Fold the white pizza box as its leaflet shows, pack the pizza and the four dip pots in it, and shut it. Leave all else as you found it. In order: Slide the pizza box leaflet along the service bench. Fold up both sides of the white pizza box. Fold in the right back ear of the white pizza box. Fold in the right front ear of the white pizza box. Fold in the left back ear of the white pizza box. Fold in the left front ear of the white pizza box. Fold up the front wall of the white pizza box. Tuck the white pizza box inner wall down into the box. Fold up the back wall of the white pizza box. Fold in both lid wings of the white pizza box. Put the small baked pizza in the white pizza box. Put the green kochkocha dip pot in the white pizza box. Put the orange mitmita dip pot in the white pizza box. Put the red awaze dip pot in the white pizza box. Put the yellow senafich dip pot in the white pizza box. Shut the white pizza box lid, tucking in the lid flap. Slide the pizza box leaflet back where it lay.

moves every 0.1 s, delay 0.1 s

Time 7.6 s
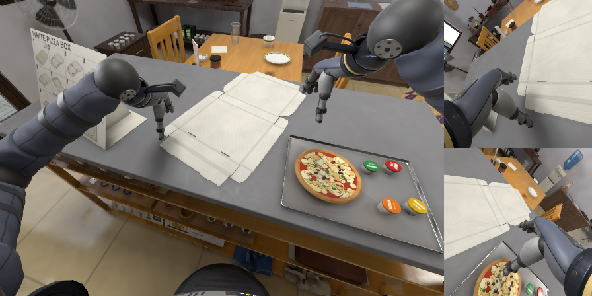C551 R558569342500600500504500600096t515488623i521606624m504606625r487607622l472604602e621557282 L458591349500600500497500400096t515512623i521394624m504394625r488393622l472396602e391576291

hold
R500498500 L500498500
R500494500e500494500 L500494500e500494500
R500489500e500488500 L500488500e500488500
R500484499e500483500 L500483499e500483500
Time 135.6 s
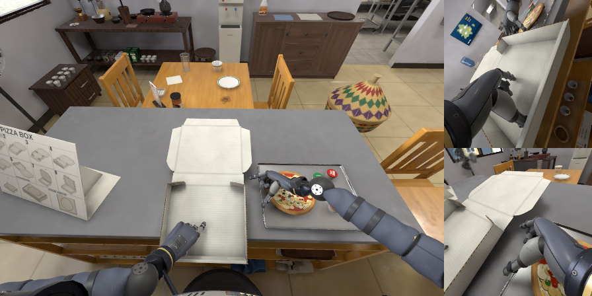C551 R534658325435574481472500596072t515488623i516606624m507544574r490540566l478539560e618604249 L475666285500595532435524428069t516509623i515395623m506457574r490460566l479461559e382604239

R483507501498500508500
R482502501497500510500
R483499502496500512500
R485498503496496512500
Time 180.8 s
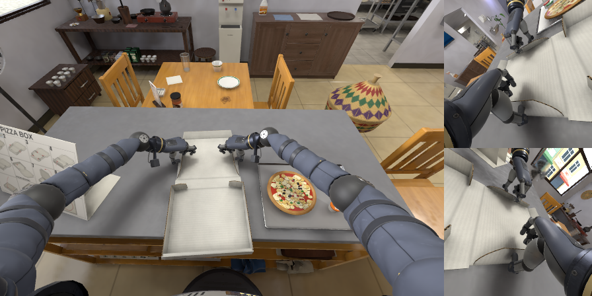C551 R509662370481598508409479537031t517515607i516577607m506544574r490540566l479539559e578600294 L460662368518598510414521454031t517485607i516422608m506456574r490460566l479461560e398596285

R500501515500510500500 L500501519500494500500t499500498
R500500515500509500500t500500498 L500500519500494500500
R500500515501509500500 L501500519500494500500
R500500516501510500500t500500498 L500500519501494500500
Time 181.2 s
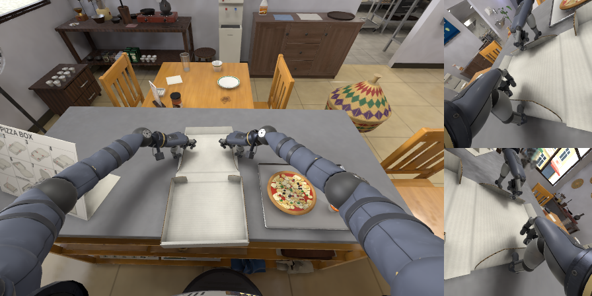C551 R510662377482598510416479550029t516516607i516577607m506544574r490540566l479539559e575599295 L459662376517598511418520447029t515484607i516422608m506456574r490460566l479461560e403596289

R500501515500510500500 L500500519501495500500
R500500515500510500500 L500501519500495500500t501501498
R501500515500509500500 L500501518500494500500
R505499510500506500500 L496499512
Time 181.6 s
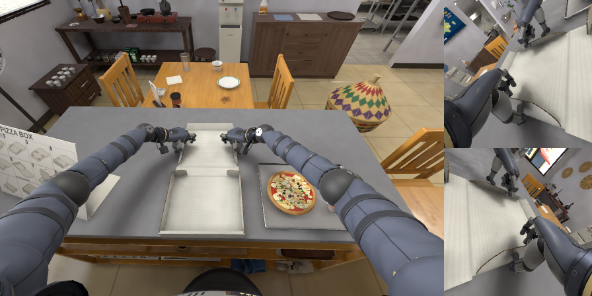C551 R510662384484598513424479561028t515517606i516577607m506544574r490540566l479539559e572597297 L459662385516598512423520440029t515483607i516422608m506456574r490460566l479461560e410596294

R510498504 L490498504
R513499500t501498499 L486499500
R514499499 L486499499t500502499
R511488499t500499500e516494500 L490488500t500501500e488492499
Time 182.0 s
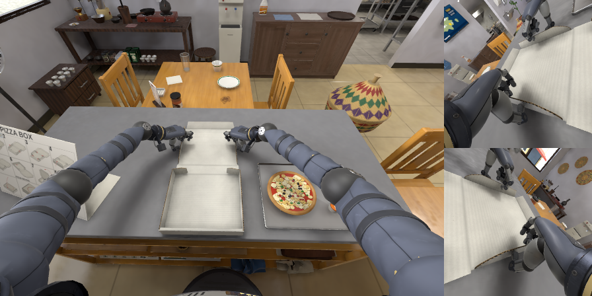C551 R515662385484598513426479564028t516517606i516577607m506544574r490540566l479539559e573597297 L454662386516598513424521439028t516483606i516422608m506456574r490460566l479461560e411596295

R506474500e521487502 L494474500e482485499
R504467500e520485503 L496466500
R503468499 L497468499
R502479499 L498479500
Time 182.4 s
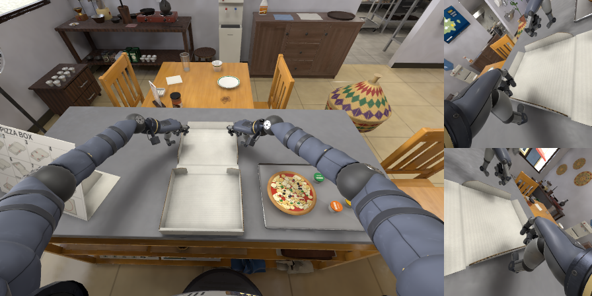C551 R517651385484598514426479564029t516517607i516577607m506544574r490540566l479539559e581593297 L452650387516598513424521438029t516483607i516422608m506456574r490460566l479461560e404591294

L499493500
R500500501
hold
hold
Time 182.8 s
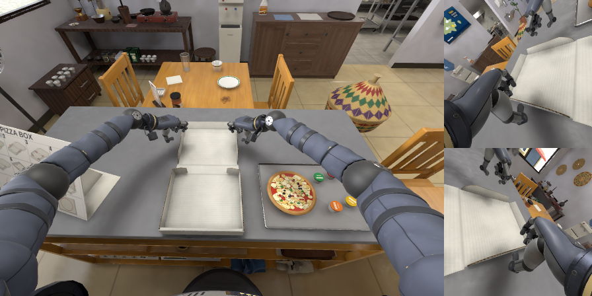C551 R518647385484598513426479564029t516517607i516577607m506544574r490540566l479539559e583590298 L451647386516598513424521439029t516483607i516422608m506456574r490460566l479461560e401588294

hold
hold
L501499500
R500500500
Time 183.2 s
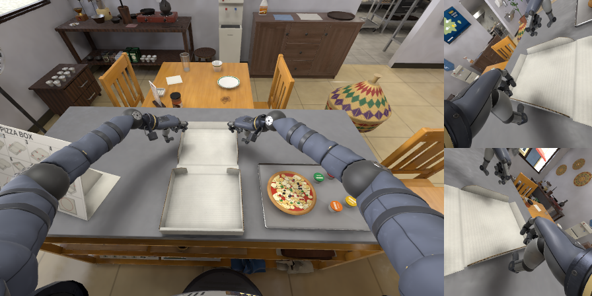C551 R518647385484598513426479564029t516517607i516577607m506544574r490540566l479539559e583590298 L451647387516598513424521439029t516483607i516422608m506456574r490460566l479461560e401588294

hold
hold
R520498488498506498500 L519498487498496502500
R540497476496512496500 L540496475496492504500
R548497470495514496500 L549494469495491505500
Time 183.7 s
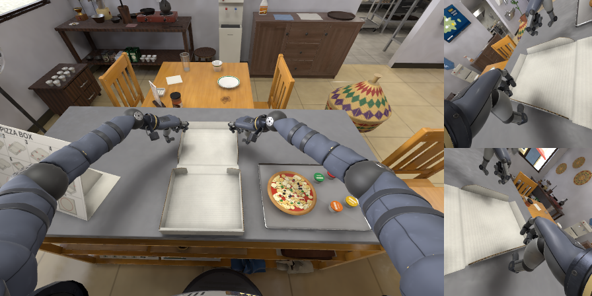C551 R521647383486598513428481567029t516517607i516577607m506544574r490540566l479539559e588590296 L455647384515598512425519436029t516483607i516422608m506456574r490460566l479461560e401587293

R548497470494514497500 L549494469495491505500
R547497472494514497500 L546495471495491504500
R544498473494514496500 L545496472494491504500
R544498473493514496500e531488476 L545496473494491504500
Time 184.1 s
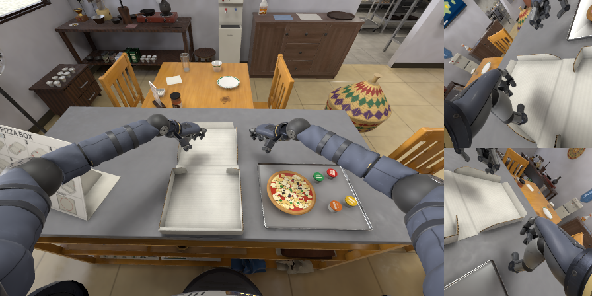C551 R542645371494600507444490582029t516517607i516577607m506544574r490540566l479539559e606587285 L475645371506600506433509426029t516483607i516422608m506456574r490460566l479461560e400584295

R544499472494513496500 L546497473496491504500
R541503471496513498500 L549503477498495503500e531509512
R536509469498514499500 L551509482e536510512
R532511469500513500500 L551512485499501500500e538512509
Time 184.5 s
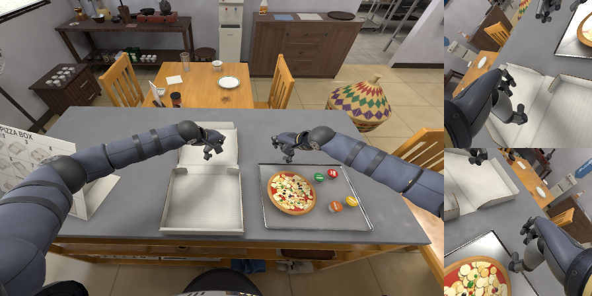C551 R562645358500600500462499592029t516517607i516577607m506544574r490540566l479539559e620583273 L496644360500600500442500419029t516483607i516422608m506456574r490460566l479461560e412588300

R531511469500513500500 L551513484e540513506
R532511469499513500500 L551512484500501500500
R532511469499513500500 L551512484
R532512468500513500500 L551512484
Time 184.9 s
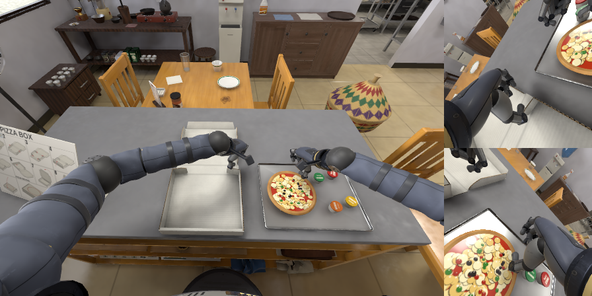C551 R576650344500600500482500598029t516517607i516577607m506544574r490540566l479539559e629580258 L519650353500600499441499419029t516483607i516422608m506456574r490460566l479461560e430594303

R533512468500514500500 L551512484501501500500
R533511469500514500500 L551512484e546505496
R529510471499512500500 L547510485500501499500e543498498
R517506482499507500500 L529506491e526496499
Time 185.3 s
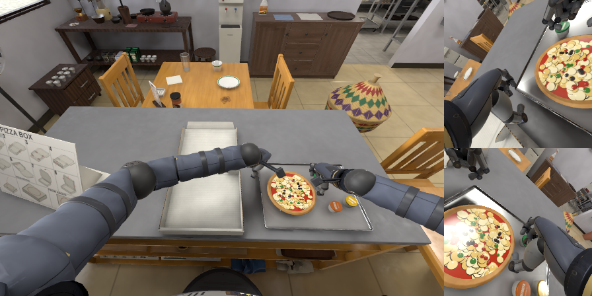C551 R591655330500600501503499600029t516517607i516577607m506544574r490540566l479539559e634575246 L541655346499600500440499420029t516483607i516422608m506456574r490460566l479461560e450598302

R506502495
R499500501500500499500
R498499501
hold
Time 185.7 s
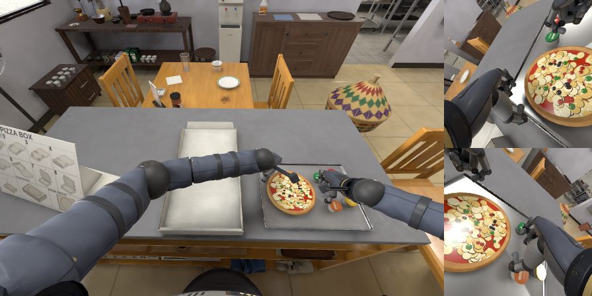C551 R595657325500600500509500600029t516517607i516577607m506544574r490540566l479539559e636573242 L549657344500600500440500420029t516483607i516422608m506456574r490460566l479461560e457597302

hold
hold
R501500500
hold
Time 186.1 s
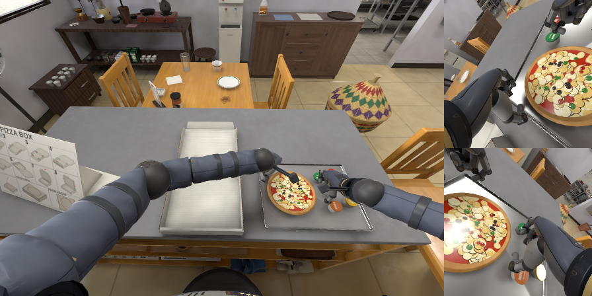C551 R595657325500600500509500600029t516517607i516577607m506544574r490540566l479539559e636573242 L549657344500600500440500420029t516483607i516422608m506456574r490460566l479461560e456597302

R500500500
hold
hold
R499519499 L500518498
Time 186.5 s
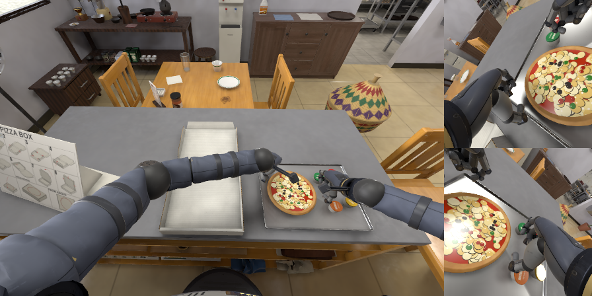C551 R596657325500600500509500600029t516517607i516577607m506544574r490540566l479539559e636573242 L549657344500600500440500420029t516483607i516422608m506456574r490460566l479461560e457597302

R499535498 L500534497
R498530498 L500531498500500501500
R498516499500501500500 L501517499
R496507500 L503507497
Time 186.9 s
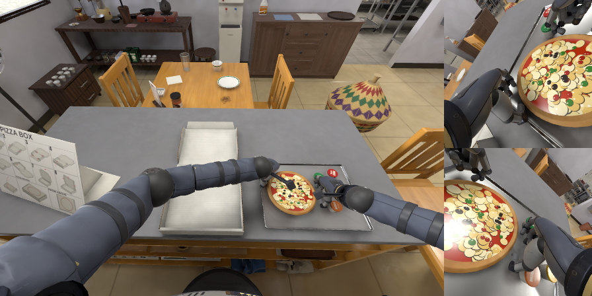C551 R595667325500600500509500600029t516517607i516577607m506544574r490540566l479539559e634579243 L549667343500600500440499420029t516483607i516422608m506456574r490460566l479461560e459601298

R493502500 L505502495
R491500500 L506500495
R492500501 L507499495
R494496501 L507496495
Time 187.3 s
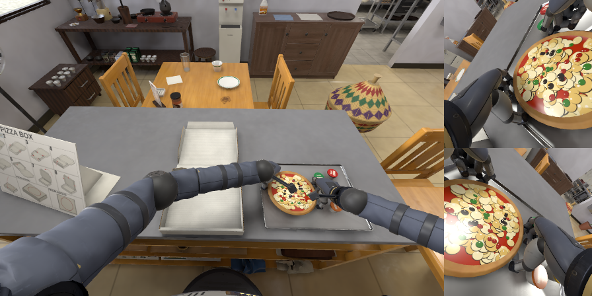C551 R593669325500600500510500600029t516517607i516577607m506544574r490540566l479539559e633581244 L550669342499600500440500420029t516483607i516423608m506456574r490460566l479461560e462601297

R495490500 L507490494500501499500t501500500
R495479500t502500500 L506478496t502500500i500501499
R496470501 L504468497t503500500i500501499e496488510
R495465501t504500500 L503465497i500500499e496485512
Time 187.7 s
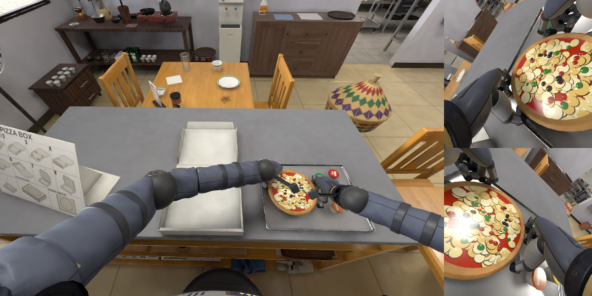C551 R592665325500600500510500599029t513516607i516578607m506544574r490540566l479539559e633579244 L551665341500600500439500420029t513484607i516422608m506456574r490460566l479461560e460601298

R495467501 L503467497t503496499i500502499m500500499r500500499l500500499
R496479501t505500500 L504479497t503495499i500503499m500500497r500500497l501500497
L504491498t503496500
Rt506500500i500499501 Lt504499500i500502500m500500497r500500497
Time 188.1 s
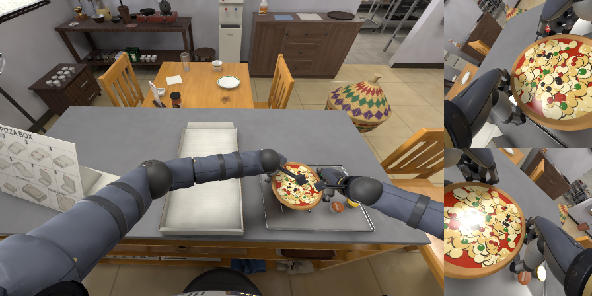C551 R592653325500600500510500600029t514516607i516578607m506544574r490540566l479539559e636573242 L552653340500600500439500421027t512482606i516424607m506456573r490460565l479461559e459596302

Lm500500497r500500497l500500498
R493498501 L499498497t504500500i500499501r500499498l500499499
R476498501500497500500i500500499e497507509 L482498495500498500500m500500499r500499500
R459497501500495500500t505501499 L463498492500495500500t504501500m500500501l500500501
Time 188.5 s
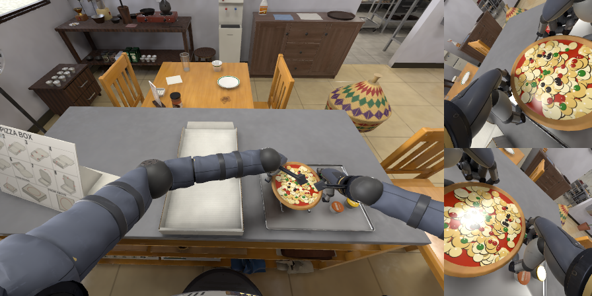C551 R591653325500600500510500600029t515516607i516577608m506544574r490540566l479539559e635573242 L551653340500600500439500421026t512482607i516425607m506456569r490460561l479461556e458596302

R450497501500495500500 L454498491500494500500m500500502r500500502
R448498501500495501500 L452498491499494500500m500500503l500501502
R449498501500494501500 L453498491499494500500r500500502e456502495
R450498500500494500500 L455499490500494500500i500499500e457500494
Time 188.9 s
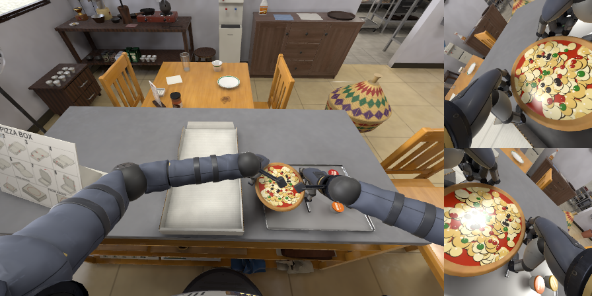C551 R573653325500600500502500600028t516517607i516577607m506544574r490540566l479539559e632581249 L533652337500600500446500416028t513483607i516424608m506456571r490459563l479461557e440599301

R450498500500495500500 L455499490500494500500m500500501e458499491
R450498500500495500500t504499500 L453498491499494500500
R449498501500494500500 L453498491499494500500
R449498500500494500500e472521526 L453499491500494500500r500500501
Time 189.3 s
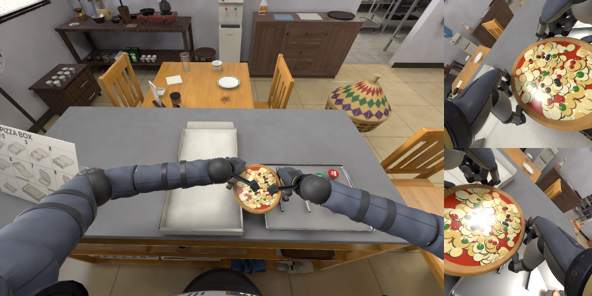C551 R552653325500600500493500600028t517517607i516577607m506544574r490540566l479539559e622592258 L511652334500600500453500412028t513483607i516423608m506456572r490459564l479461558e420599297

R450498500500495500500e470519526 L453498491500494500500l500500501
R451498500500495500500e468519524 L454498492500494501500
R451498500500494500500e466518522 L453499492500494501500
R452498500500494500500t503500499e466516521 L454499491499494500500m500500501
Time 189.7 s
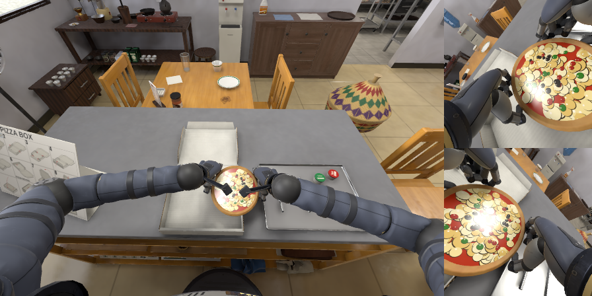C551 R531653325500600500484500599029t517516607i516577607m506544574r490540566l479539559e610601269 L490652330500600501461500408028t513483607i516423608m506456573r490459565l478461559e402596288

R456500500500495501500t502500499e467514518 L459501492499495500500
R461503500500496501500e470511515 L464503493500495500500
R465504500501496500500 L468504494500495500500
R468504500501497500500t501499499 L471504495500496500500
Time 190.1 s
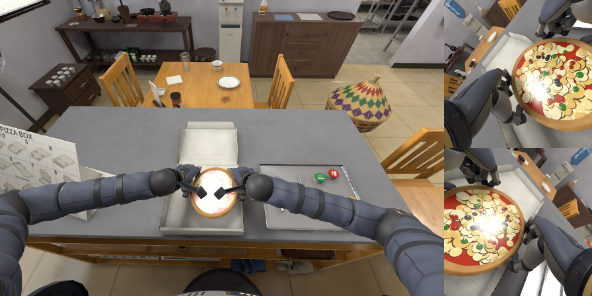C551 R513653325500600499477501597028t517517607i516577607m506544574r490540566l479539559e597607276 L472653327500600500468500405028t514483607i516423608m506456573r490459565l478461559e388591278

R480502499500498500500 L483502497
R492500499 L495500499
L501499499
hold
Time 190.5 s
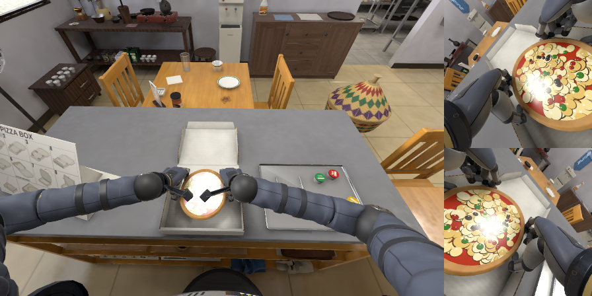C551 R505655325500600500473500596028t517517607i516577607m506544574r490540566l479539559e590609279 L463655326500600500471500404028t514483607i516423608m506456573r490459565l478461559e383588273

R499501500t500499499 L502500499
R497509499t500499500 L500509499
R497518498 L500518499
R498519499 L501519499e504506501
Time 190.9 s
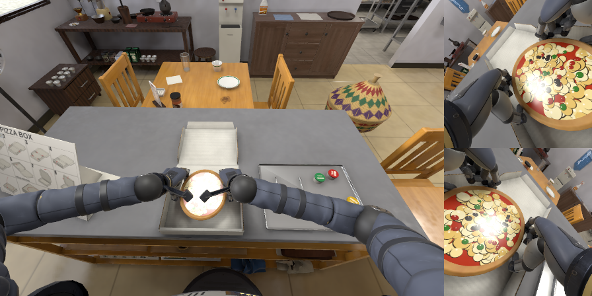C551 R504656325500600500473500596028t516517607i516577607m506544574r490540566l479539559e589610278 L463656326500600500471500404028t514483607i516423608m506456573r490459565l478461559e382589273

R499517500 L501516499
R499514499 L501513500
R499512499 L501512500
R499511500 L501511500
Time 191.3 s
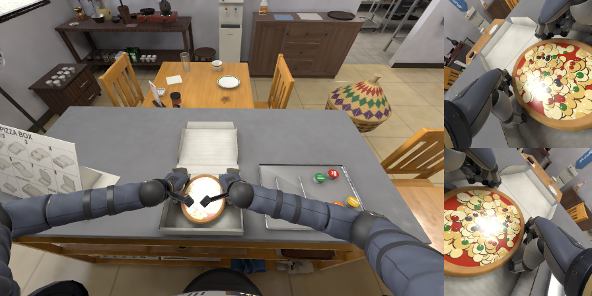C551 R504664325500600500473500596029t516516607i516577607m506544574r490540566l479539559e588612276 L462664325500600500471500404028t515483607i516423608m506456573r490459565l478461559e384591272

R500510500e499500500 L500510500
R502506500 L498506500
R505502501 L496501501
R506500501t501500499 L494499502
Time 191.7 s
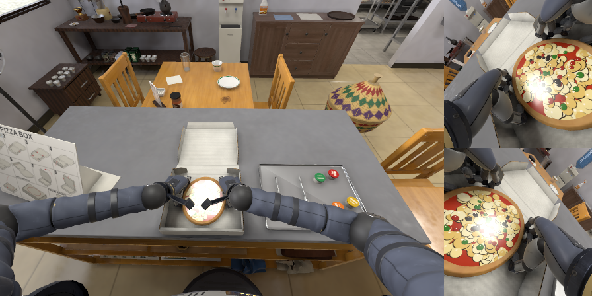C551 R504669325500600500473500596029t516516607i516577607m506544574r490540566l479539559e588613275 L462668325500600500471500404028t515483607i516423608m506456573r490459565l478461559e385593272

R506499502500499500500 L494499503500501500500
R503499507500494500500t499500500 L497500507500506500500t500501500m500500501r500500501
R500497511500489500500t499500500 L501497510500511500500l500500501
R498487509500489500500 L503486509500510500500
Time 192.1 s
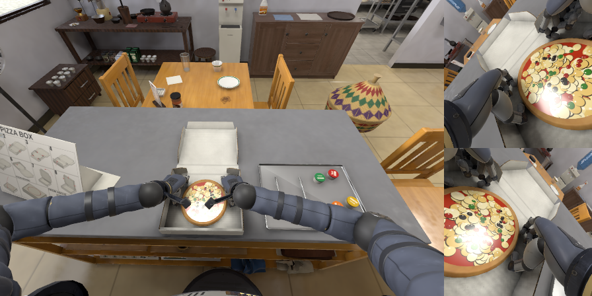C551 R506668327500600500469500595029t517517607i516577607m506544574r490540566l479539559e590611276 L460668328500600500467500405028t516483607i516423608m506456574r490459565l479461559e383592272

R496475504500493500500 L504475504500507500500
R495464500500497500500e503487513 L505464500
R495461497e502487513 L505461497
R497475498 L503475498
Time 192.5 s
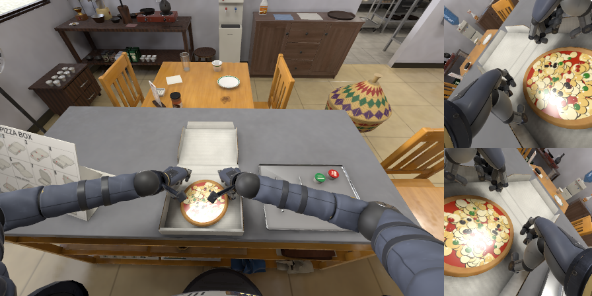C551 R505658329500600500459500591029t516517607i516577607m506544574r490540566l479539559e592606281 L462658329500600500457500410029t516484607i516423608m506456574r490459566l478461560e381585274

R499492500
hold
L501500500
hold
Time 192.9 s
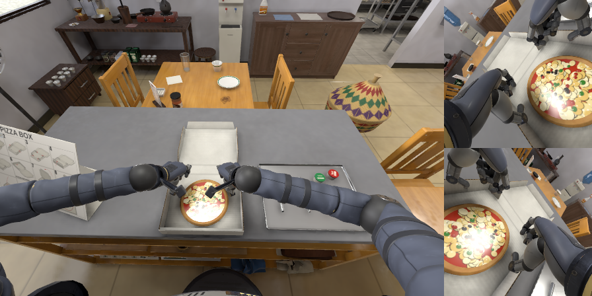C551 R504652329500600500459500591029t516517607i516577607m506544574r490540566l479539559e592604283 L463652329500600500457500410029t516484607i516423608m506456574r490459566l478461560e381583275

hold
R499499499
hold
hold
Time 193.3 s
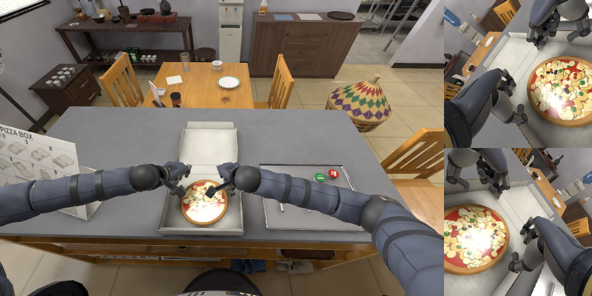C551 R504652329500600500459500591029t516517607i516577607m506544574r490540566l479539559e592604283 L463652329500600500457500410029t516484607i516423608m506456574r490459566l478461560e381583275

hold
R508499499 L498498507500508502500t500496500i500504500
R517497499 L495496514500516504500t500495500i500505500
R521497498 L494495517500518505500i500505500
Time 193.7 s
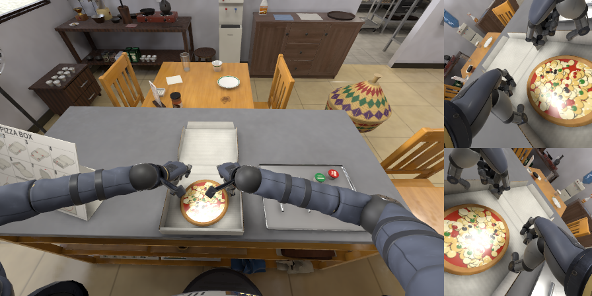C551 R505652328500600500459500591029t516517607i516577607m506544574r490540566l479539559e593604283 L463651330499600500453499412028t516483607i516424608m506456574r490459566l478461560e381582276

R521497498 L495495517500517505500t501496500i501505500e501482513
R520497498 L495496517500517504500i501505500
R520496498 L495496517500518504500
R520497498 L494496516500518505500i500502500
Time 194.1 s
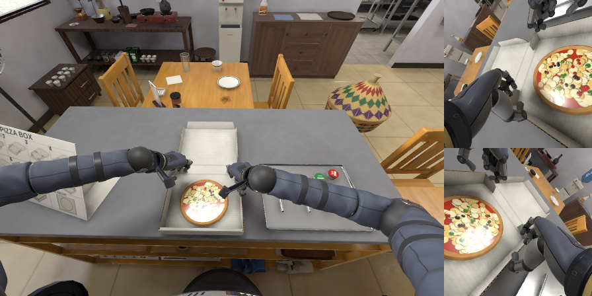C551 R514650328500600500459500591029t516517607i516577607m506544574r490540566l479539559e601601279 L460650338492600501431495428019t517477607i517430608m506456574r490459566l478461560e381575281

R520497498 L494495516500518505500t500497500
R520497498 L495495516500518504500t500500499i500502499
R520497498 L495495516500518504500t500495498i501506498m500500498r500500498l501500498
R520497498e517488492 L494496516500518505500t500499499i500501499m500501500r500501500l501500500
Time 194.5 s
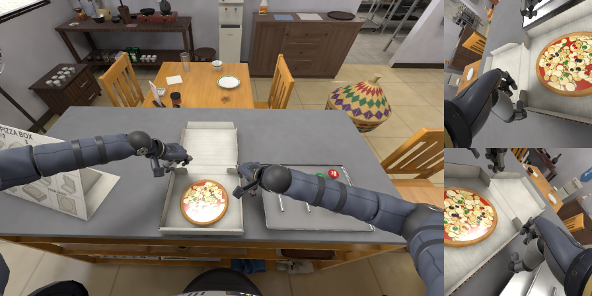C551 R523649327500600500459500591029t516517607i516577607m506544574r490540566l479539559e609598275 L457648345486599504414490449016t517475607i517432608m506456574r490459566l478461560e384570287

R520497498 L495496516500518505500t500495499i500503499m500500498r500500498l500500498
R521496499 L495497517501517504500t500500501i499497501m500500501r500500501l500500501
R525497499 L495498518502515503500t500501501
R537497499501500501500 L495501522504511500500
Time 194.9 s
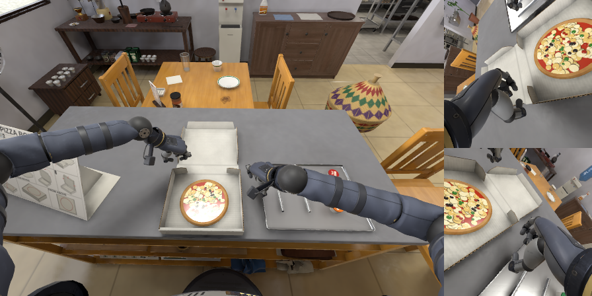C551 R532647326500600500459500591029t516517607i516577607m506544574r490540566l479539559e616593270 L455646353481598509405484474011t517472605i518435606m506457573r490460565l479461558e388568292

R548498499502500501500 L497504526507507497500
R553499500502500501500 L498506527508504496500
R553498500502500501500 L497506527508504496500
R553498501502500501500 L497507527508504496500
